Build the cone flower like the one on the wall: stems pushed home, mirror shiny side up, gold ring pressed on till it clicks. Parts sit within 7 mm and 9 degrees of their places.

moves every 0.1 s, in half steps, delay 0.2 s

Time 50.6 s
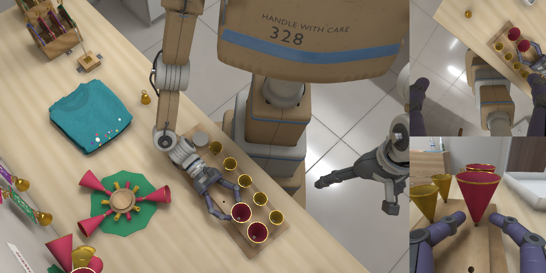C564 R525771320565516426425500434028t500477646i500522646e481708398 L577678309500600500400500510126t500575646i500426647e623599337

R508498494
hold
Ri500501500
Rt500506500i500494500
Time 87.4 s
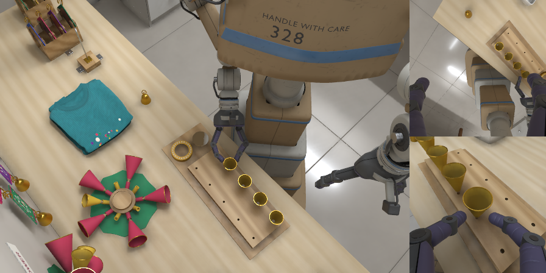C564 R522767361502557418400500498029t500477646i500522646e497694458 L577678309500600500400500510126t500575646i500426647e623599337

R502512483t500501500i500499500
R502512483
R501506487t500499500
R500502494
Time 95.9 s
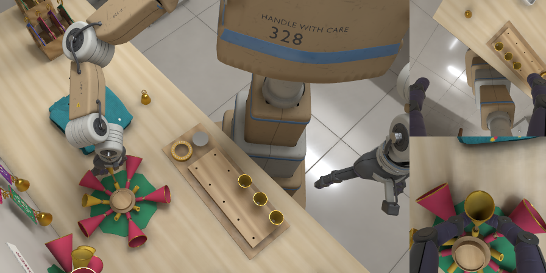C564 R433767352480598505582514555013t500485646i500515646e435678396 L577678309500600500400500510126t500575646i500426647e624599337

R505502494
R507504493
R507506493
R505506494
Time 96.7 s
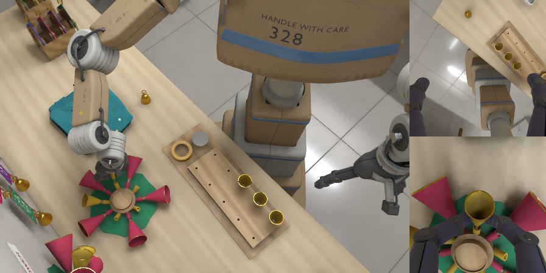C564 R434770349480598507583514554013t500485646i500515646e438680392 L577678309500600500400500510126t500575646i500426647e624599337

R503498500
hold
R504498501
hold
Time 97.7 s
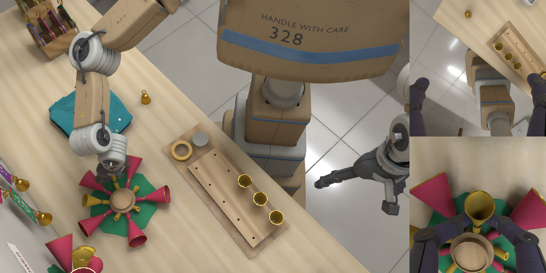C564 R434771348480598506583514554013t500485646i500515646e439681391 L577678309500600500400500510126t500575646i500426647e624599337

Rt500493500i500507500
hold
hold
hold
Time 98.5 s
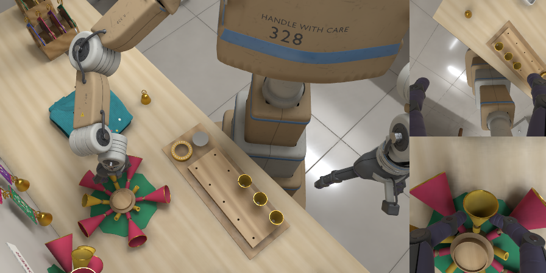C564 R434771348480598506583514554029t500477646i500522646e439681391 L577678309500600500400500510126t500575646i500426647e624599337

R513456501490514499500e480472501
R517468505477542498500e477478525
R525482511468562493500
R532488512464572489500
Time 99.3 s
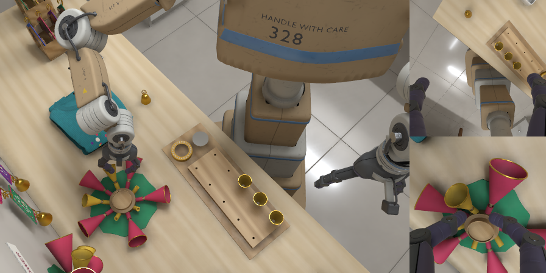C564 R442762349483598487599517497029t500477646i500522646e431674403 L577678309500600500400500510126t500575646i500426647e624599337

R563498514466574475500
R564498512470568473500
R560498511473562473500
R557498508476556473500
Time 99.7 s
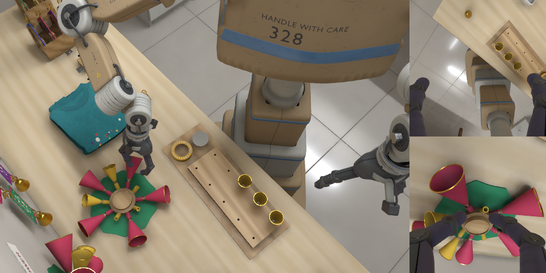C564 R453761351487595473584496446029t500477646i500522646e431675414 L577678309500600500400500510126t500575646i500426647e624599337

R556500510476550473500
R553500507477544474500
R556498507479546473500
R557498505479548470500
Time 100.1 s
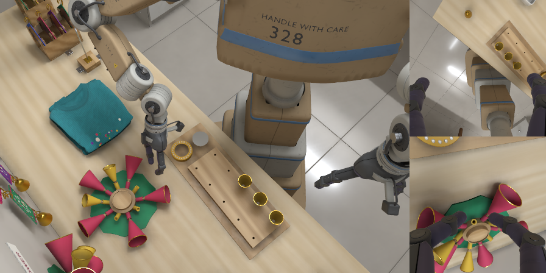C564 R466762352490591460548469418029t500477646i500522646e435679424 L577678309500600500400500510126t500575646i500426647e623599337

R564500506478550464500
R573502506477554460500
R580502504473560455500
R585502504473562449500
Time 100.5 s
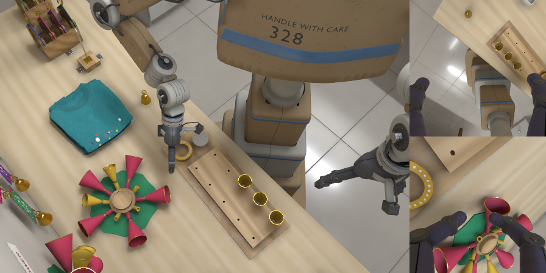C564 R481762354495586448501448414029t500477646i500522646e446688434 L577678309500600500400500510126t500575646i500426647e623599337

R588502504474560445500
R589504502474558442500
R591506501475556438500e582516522
R591506498477554433500
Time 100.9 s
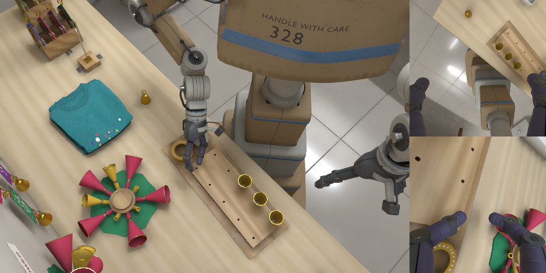C564 R499763354499576435444445437029t500477646i500522646e467697445 L577678309500600500400500510126t500575646i500426647e623599337

R588508495477546433500
R582510493477540436500
R572510492479528449500
R560510487480514469500
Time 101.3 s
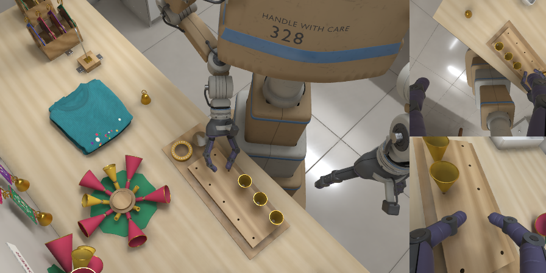C564 R518765353504562422406476476029t500477646i500522646e485700449 L577678309500600500400500510126t500575646i500426647e623599337

R539510487485504487500
R519508488
R507504493
hold
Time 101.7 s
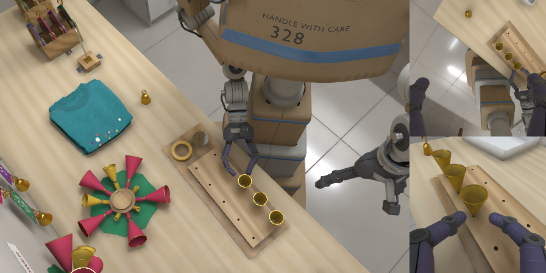C564 R531767350507549413400500492029t500477646i500522646e496702446 L578678309500600500400500510126t500575646i500426647e623599337

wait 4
R499498501
hold
R499498501
hold
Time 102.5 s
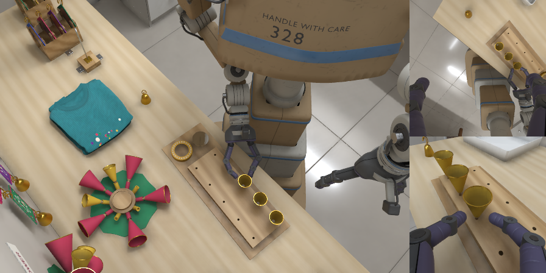C564 R532768349507548413400500491029t500477646i500522646e497703445 L577678309500600500400500510126t500575646i500426647e623599337

hold
R503502494
R504506487i500499500
R505508483t500504499i500494499
R503508481t500500501i500499500
R502508483t500503499i500495499
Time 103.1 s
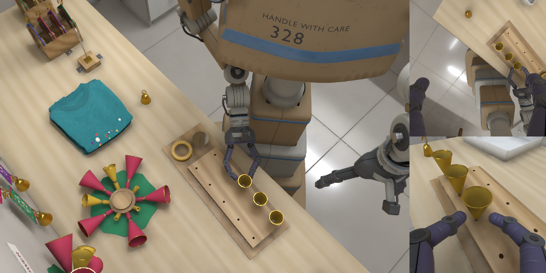C564 R532769347507548413400500491029t500477646i500522646e498703444 L577678309500600500400500510126t500575646i500426647e623599337

R502506486t500500501i500501500
hold
R501500499i500502501
Rt500506500i500496501
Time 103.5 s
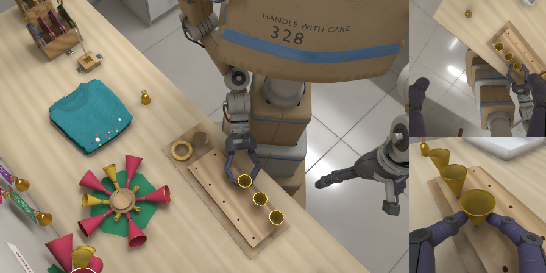C564 R532771343507548413400500491022t500479646i500518646e499705440 L577678309500600500400500510126t500575646i500426647e623599337

R500498503i500496500
Ri500495500
Rt500503499i500496499
R501496501t500504498i500493498
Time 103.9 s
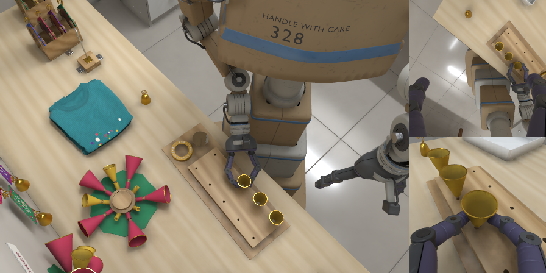C564 R533771343507548413400500491020t500482646i500519647e499705440 L577678309500600500400500510126t500575646i500426647e623599337

R501490501i500493497
R500484503t500505498i500492497
R500476503
R501470501
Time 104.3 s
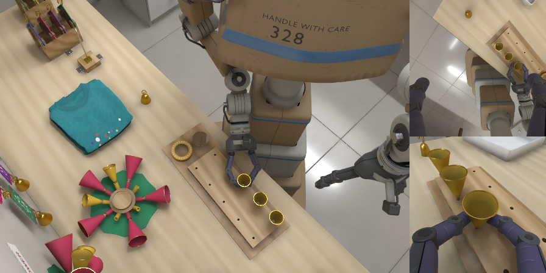C564 R533771343507548413400500491016t500484646i500517647e499705440 L577678309500600500400500510126t500575646i500426647e623599337

R500470500
R499476501e488500505
R500486503t500505499e489502501
Ri500493498e497500497
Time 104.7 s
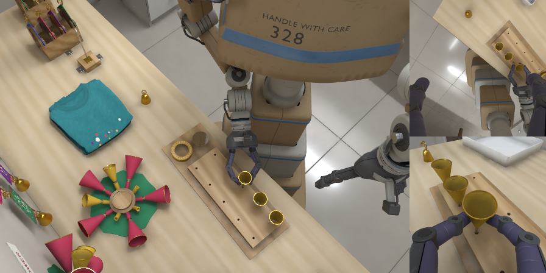C564 R533765343507549413400500491015t500485646i500516646e498704443 L577678309500600500400500510126t500575646i500426647e623599337

hold
hold
R500492500
R499486499
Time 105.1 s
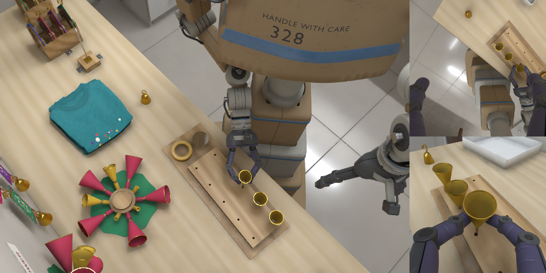C564 R532764343507548413400500491014t500485646i500516646e497704443 L577678309500600500400500510126t500575646i500426647e623599337

R491482489
R479480476
R458482454503500500500
R434486438506498500500
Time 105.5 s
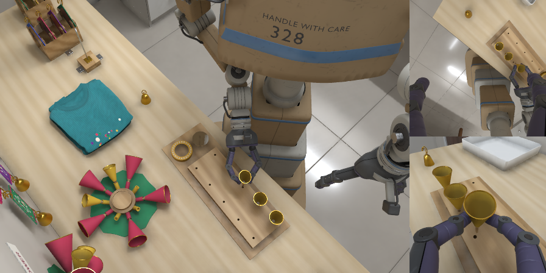C564 R532762342507549413400500491014t500485646i500516646e496704443 L577678309500600500400500510126t500575646i500426647e623599337

R416488432513496504500
R404490433520494507500
R404494446525484517500
R403494456527476527500
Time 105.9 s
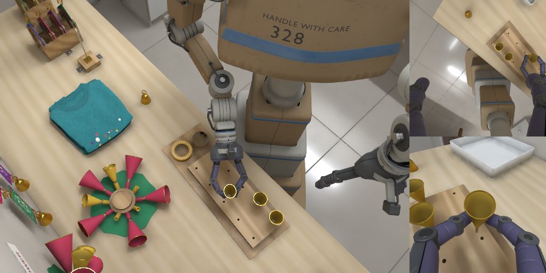C564 R518759329508553416401499490013t500485646i500515646e486706436 L578678309500600500400500510126t500575646i500426647e623599337

R410496465526472531500
R418498475523470531500
R425502484520468529500e426472439
R431502490521466527500
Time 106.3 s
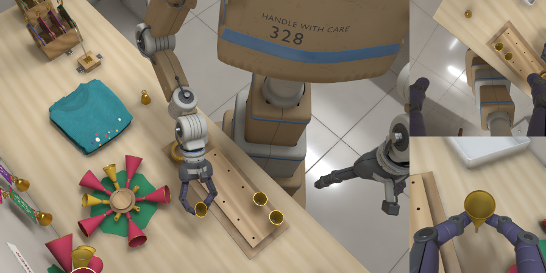C564 R499759319509568427404487476013t500486646i500515646e467705422 L577678309500600500400500510126t500575646i500426647e623599337

R432506495523464526500
R433508499524462524500
R432512504528460523500
R435516509531462520500
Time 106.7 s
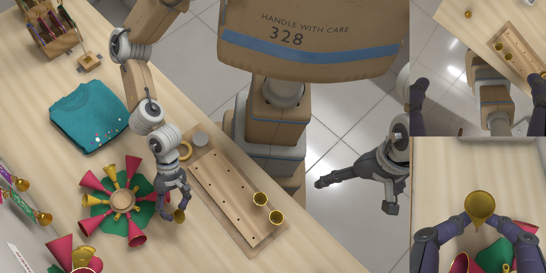C564 R483760316509580441417473451013t500486646i500515646e453698411 L577678309500600500400500510126t500575646i500426647e623599337

R447518514532476512500t500505498i500493498
R463516515530490505500
R479510511520496502500
R493504507511498499500
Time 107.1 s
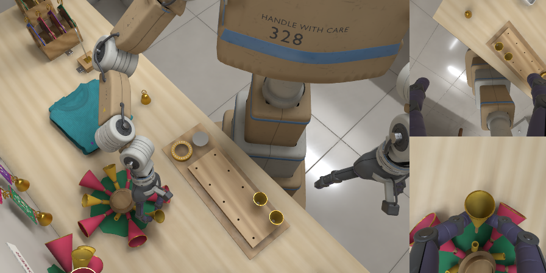C564 R467764317509592461439474426013t500486646i500515646e447692397 L577678309500600500400500510126t500575646i500426647e623599337

R500500506
R502498504
hold
hold
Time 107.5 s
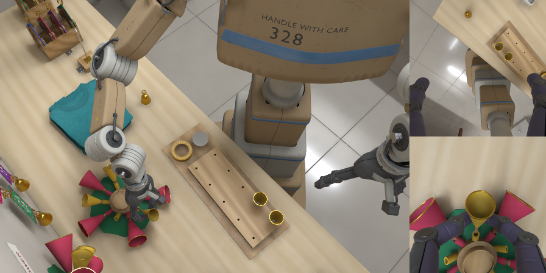C564 R463767319509596473441483421012t500486646i500515646e448690391 L577678309500600500400500510126t500575646i500426647e624599337

hold
hold
R504496501
hold
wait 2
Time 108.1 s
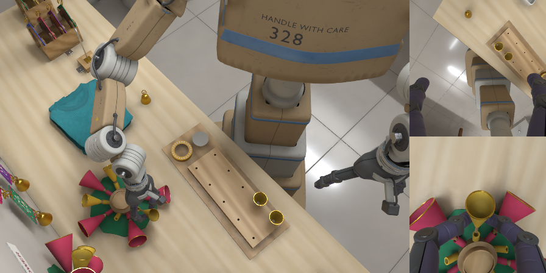C564 R463767319509596473441484421012t500486646i500515646e448690391 L577678309500600500400500510126t500575646i500426647e624599337

R500496503
R499498504497500500500
R497500506
R497500506
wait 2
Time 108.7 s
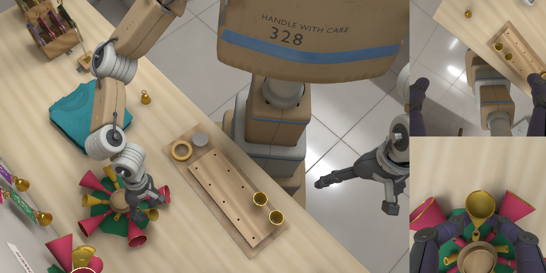C564 R462767320509596472441483421012t500486646i500515646e447691392 L577678309500600500400500510126t500575646i500426647e624599337

hold
R501498501499498501500
R500498503
R497500506
R495502506
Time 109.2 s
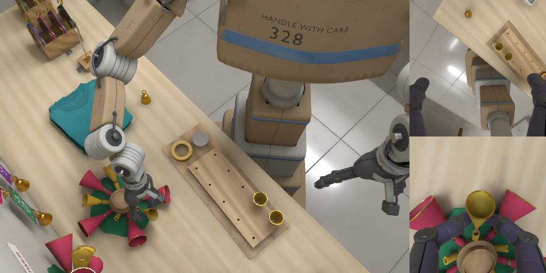C564 R462767320509596472441483421012t500486646i500515646e447691393 L577678309500600500400500510126t500575646i500426647e624599337

R492506506
R492506506
R493506507
R493506507
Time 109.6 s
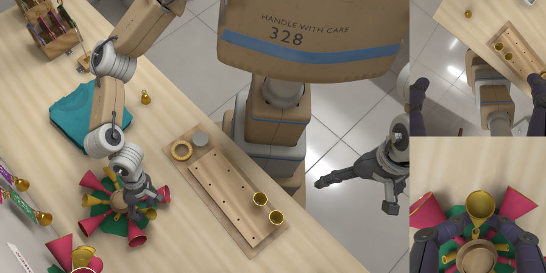C564 R460769320509596472442482421012t500486646i500515646e447690394 L577678309500600500400500510126t500575646i500426647e624599337

R495504506
R497502506
R499500504
R500500503
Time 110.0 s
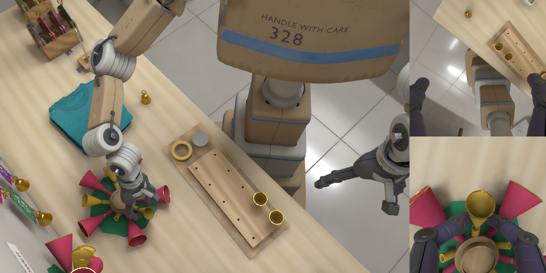C564 R459771321509596472442482421012t500486646i500515646e446690394 L577678309500600500400500510126t500575646i500426647e624599337

R500498503
hold
hold
hold
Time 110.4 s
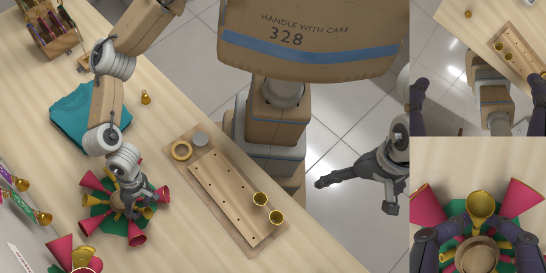C564 R458772322509596472442482421012t500486646i500515646e446690395 L577678309500600500400500510126t500575646i500426647e624599337

Rt500502499i500497499
Rt500501500i500499500
Rt500498500i500502500
Rt500496500i500504500
Rt500492500i500508500
Rt500493500
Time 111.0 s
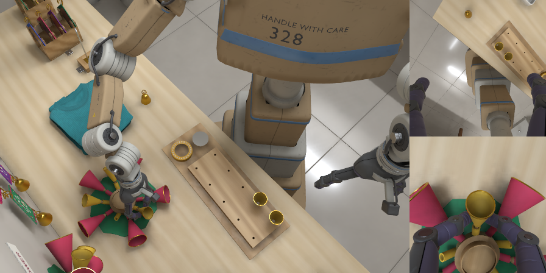C564 R458771322509596472442482421014t500485646i500516647e446690395 L577678309500600500400500510126t500575646i500426647e624599337

Ri500504500
hold
R502494504
R502488504
R500476508
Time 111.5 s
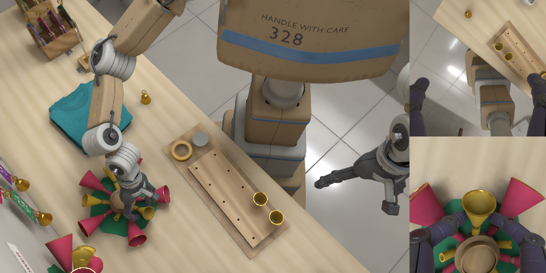C564 R458771322509596472442482421029t500477646i500523647e446690395 L577678309500600500400500510126t500575646i500426647e624599337

R499462513
R499452516496498496500
R504444520488498489500
R521450519481498483500
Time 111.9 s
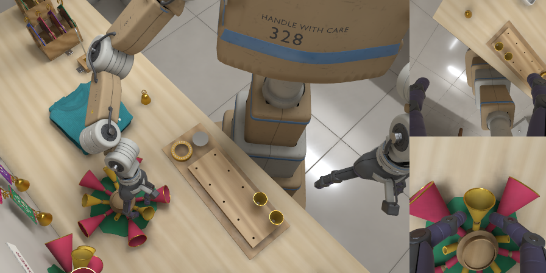C564 R458767323509596472442482421029t500477646i500523647e444689396 L577678309500600500400500510126t500575646i500426647e624599337

R543464517475496477500
R572476513472498472500
R600486512470502468500
R618496512470504465500e546538568
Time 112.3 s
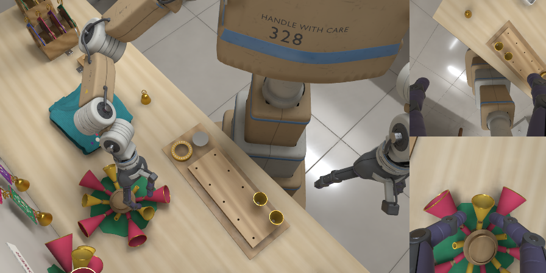C564 R462757327520589460441478422029t500477646i500523647e440687408 L577678309500600500400500510126t500575646i500426647e624599337

R628504513471506463500e563544562
R631510513474508463500
R631516515478508464500
R631520518481508464500
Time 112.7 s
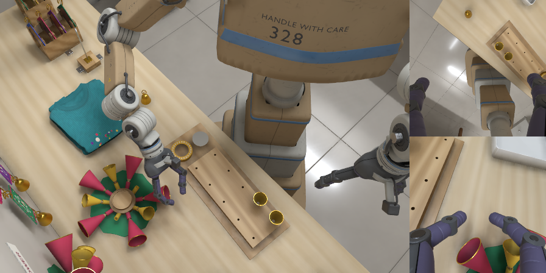C564 R487756328539571442433478429029t500477646i500523647e449694423 L577678309500600500400500510126t500575646i500426647e624599337

R631526521484508464500
R623530522487508467500
R609534522491506471500
R590532519496504478500
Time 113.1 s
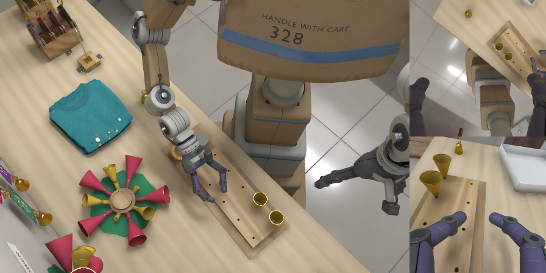C564 R516760331552549430424488436029t500477646i500523647e469704431 L577678309500600500400500510126t500575646i500426647e623599337

R563526511501504487500
R541518505
R523510499501500499500
R508504497
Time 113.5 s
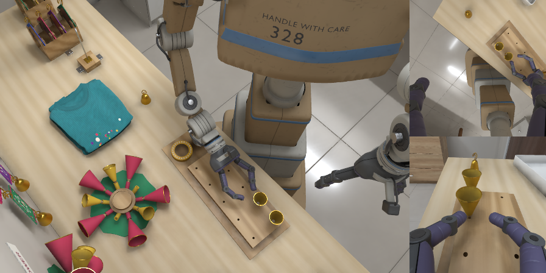C564 R535767335556538426421499439029t500477646i500523647e483707430 L577678309500600500400500510126t500575646i500426647e623599337

hold
hold
hold
hold
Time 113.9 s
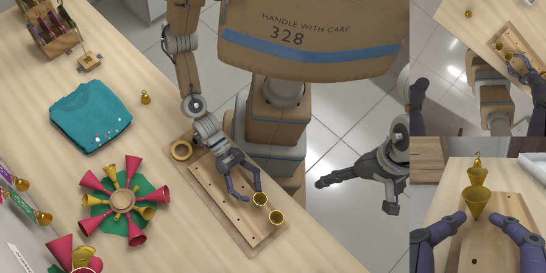C564 R538769334556537426421500439029t500477646i500523647e486708429 L577678309500600500400500510126t500575646i500426647e623599337

hold
hold
R499498501
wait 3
R504500501
R508500500
R512502495
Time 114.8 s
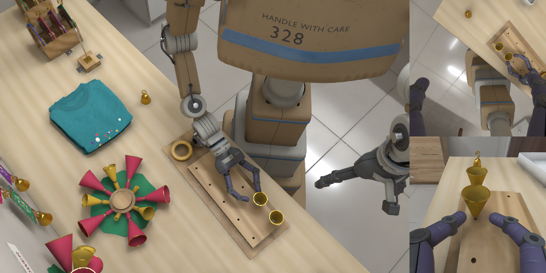C564 R538769334556538427421500439029t500477646i500523647e485708429 L577678309500600500400500510126t500575646i500426647e623599337

R514504491i500499500
R515504486t500504499i500494498
R516504485t500501500i500499500
R514506488t500503499i500495499
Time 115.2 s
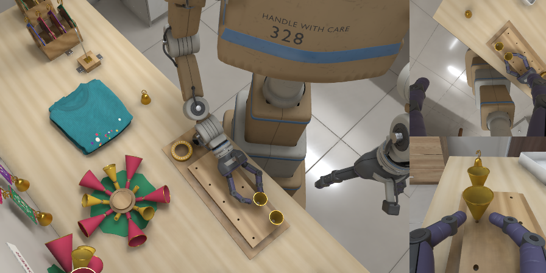C564 R540770332556538426421500439029t500477646i500522647e487709427 L577678309500600500400500510126t500575646i500426647e623599337

R509504490t500499501i500501501
Rt500500501
hold
Rt500505500i500496500
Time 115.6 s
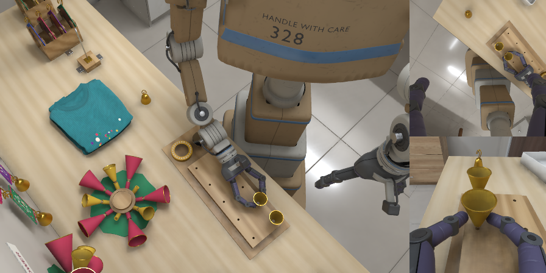C564 R542772329557538427421500439024t500479646i500519646e489710423 L577678309500600500400500510126t500575646i500426647e623599337

Rt500506500i500495500
Rt500506500i500495500
Rt500502499i500497499
Rt500504498i500494498
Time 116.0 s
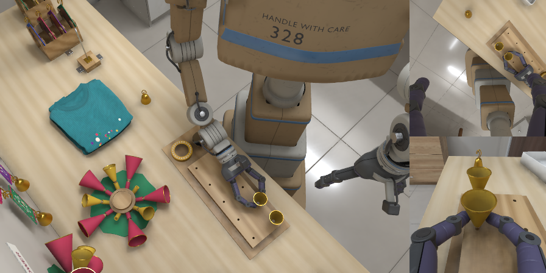C564 R542772329556538427421500439018t500483647i500517647e489710423 L577678309500600500400500510126t500575646i500426647e623599337

Ri500493497
R501496501t500505498i500492497
R501490501i500493498
R501484501
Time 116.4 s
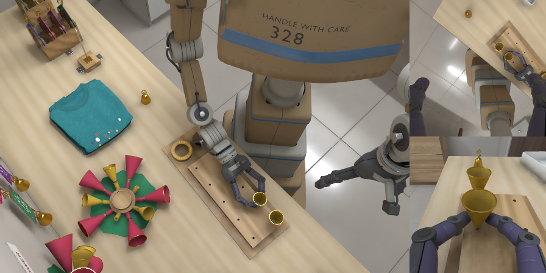C564 R542772329556538427421500439016t500484646i500516646e489710423 L577678309500600500400500510126t500575646i500426647e623599337

R500476503t500505499
R500470503i500493498
R501470501
R501476501
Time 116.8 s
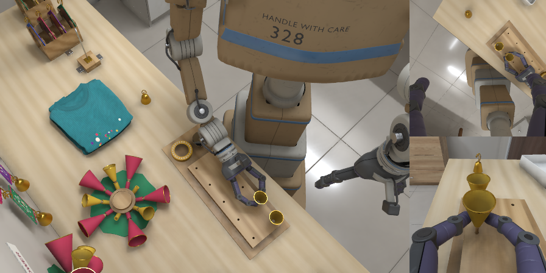C564 R542768329556538427421500439014t500485646i500516646e489709425 L577678309500600500400500510126t500575646i500426647e623599337

hold
R501494501
R501496501
hold
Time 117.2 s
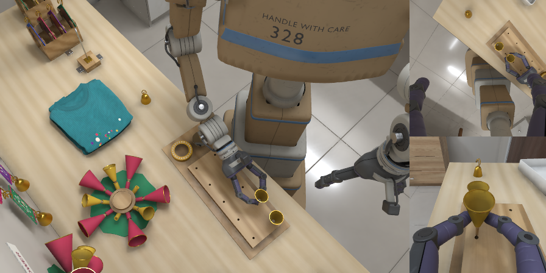C564 R542764329556538427421500439013t500485646i500515646e488709427 L577678309500600500400500510126t500575646i500426647e623599337

hold
R501492501
R499486499
R487478491504502496500
R469472480508506488500
R439470467511508485500
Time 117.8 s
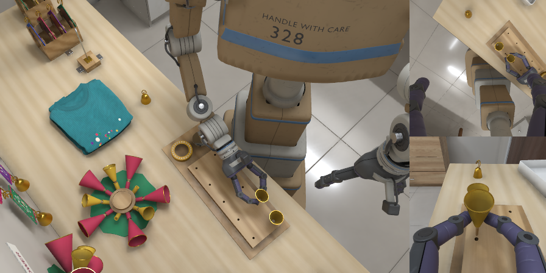C564 R542763329556538427421500439013t500485646i500515646e488709427 L577678309500600500400500510126t500575646i500426647e623599337

R411470458513508485500
R386472454519512490500
R371476455524514497500
R366482458526516501500
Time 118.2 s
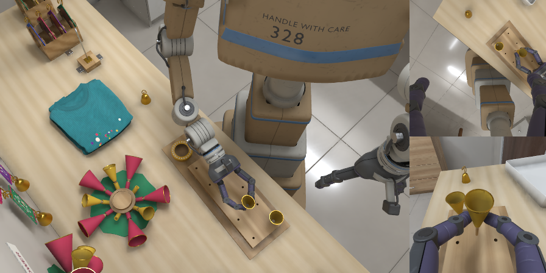C564 R529757322556538427418513444013t500485646i500515646e481708425 L577678309500600500400500510126t500575646i500426647e623599337

R363486464529518504500
R365492471529520507500e430474456
R363496474529522510500
R366500476530522511500
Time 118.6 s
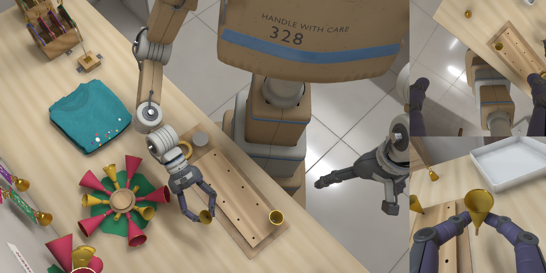C564 R500754313548552429412523458012t500485646i500515646e467705417 L577678309500600500400500510126t500575646i500426647e623599337

R363506479532524512500
R366512482532526515500
R373516486535528518500
R385522491535532521500
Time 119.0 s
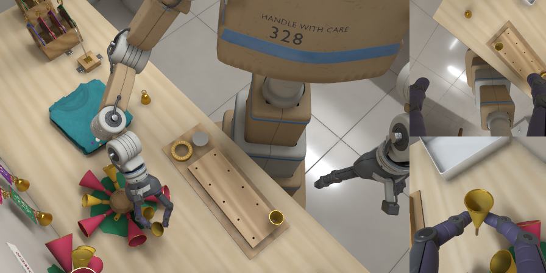C564 R469756307531571436405523479012t500485646i500514646e453698406 L577678309500600500400500510126t500575646i500426647e623599337

R406526497534532522500
R435528504531530522500
R464524508525528520500
R486518512516518515500
